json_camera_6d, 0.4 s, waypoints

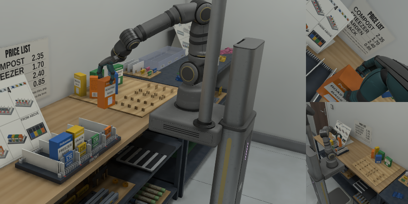R -191 -88 1536, -5 92 38, -83 -25 50, 34, tips 12 15 104, 17 61 105, 3 62 105. Base. Camera 757, 6 -93 -36
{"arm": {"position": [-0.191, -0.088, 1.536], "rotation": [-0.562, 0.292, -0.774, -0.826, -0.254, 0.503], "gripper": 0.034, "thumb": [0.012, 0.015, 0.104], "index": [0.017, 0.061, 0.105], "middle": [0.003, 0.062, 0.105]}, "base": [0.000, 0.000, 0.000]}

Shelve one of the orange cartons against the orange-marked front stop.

{"arm": {"position": [-0.214, -0.021, 1.516], "rotation": [-0.456, 0.301, -0.838, -0.888, -0.221, 0.404], "gripper": 0.020, "thumb": [0.013, 0.033, 0.100], "index": [0.018, 0.050, 0.103], "middle": [0.003, 0.055, 0.103]}, "base": [0.000, 0.000, 0.000]}
